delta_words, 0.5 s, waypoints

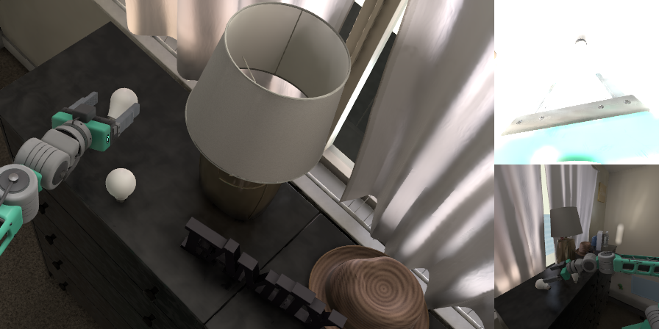R -97 1166 766, 38 44 81, -92 20 33, 85. Camera 1271, 14 87 48, 99 -16 0

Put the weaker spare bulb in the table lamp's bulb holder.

R right 7 up 23 near 180 tipnear 25 cw 12 tipleft 18
